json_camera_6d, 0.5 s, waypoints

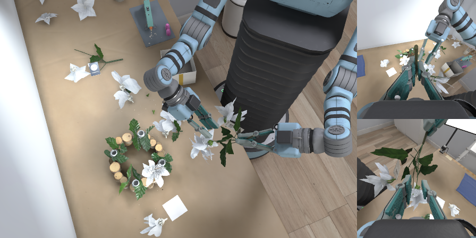R 91 30 964, 64 61 47, -40 79 -47, 24. L 180 56 870, -86 1 51, 11 -97 21, 4. Camera 1230, -1 -39 -92
{"right": {"position": [0.091, 0.030, 0.964], "rotation": [0.659, -0.109, -0.744, -0.402, 0.785, -0.471], "gripper": 0.024}, "left": {"position": [0.180, 0.056, 0.870], "rotation": [-0.500, -0.239, -0.833, 0.112, -0.971, 0.211], "gripper": 0.004}}

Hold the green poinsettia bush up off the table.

{"right": {"position": [0.027, 0.005, 0.973], "rotation": [0.676, -0.031, -0.736, -0.499, 0.715, -0.489], "gripper": 0.036}, "left": {"position": [0.179, 0.056, 0.880], "rotation": [-0.539, -0.042, -0.842, 0.009, -0.999, 0.044], "gripper": 0.001}}
